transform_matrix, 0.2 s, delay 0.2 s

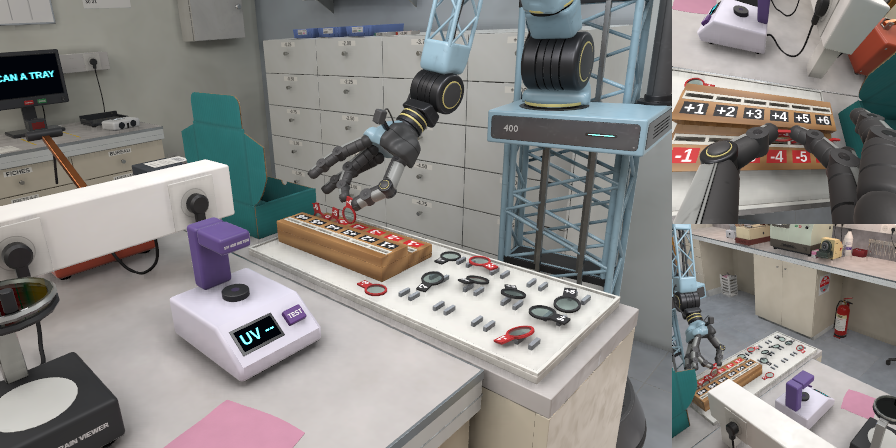R 646 -173 110, 71 -25 -65, -15 -97 21, 13, tips 0 -19 176, 30 95 176, 0 17 178, -30 95 176. Camera 1427 468 430, -70 -62 -35, -65 76 -5
matrix: 0.684 -0.152 0.713 0.646 0.047 -0.967 -0.252 -0.173 0.728 0.206 -0.654 0.110; gripper: 0.013; thumb: 0.000 -0.019 0.176; index: 0.030 0.095 0.176; middle: 0.000 0.017 0.178; ring: -0.030 0.095 0.176

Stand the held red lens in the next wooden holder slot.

matrix: 0.686 -0.151 0.712 0.646 0.051 -0.966 -0.254 -0.171 0.726 0.210 -0.655 0.101; gripper: 0.000; thumb: 0.000 -0.013 0.173; middle: 0.000 0.006 0.174; ring: -0.030 0.095 0.177
